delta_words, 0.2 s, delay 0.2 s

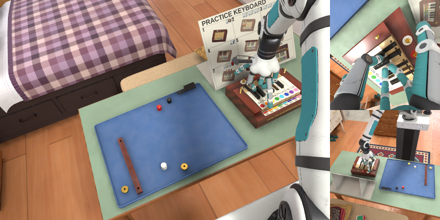R 267 727 679, 0 100 -1, 91 0 42, 21, tips 0 -21 149, 100 -32 139, 10 14 147, -10 14 147, -101 -33 139. Base. Camera 826, -10 77 63, 99 13 0

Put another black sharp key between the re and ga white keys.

R left 6 up 5 near 4 close 3t500504498i511497492m500499500r500500500l490496492 B500500500
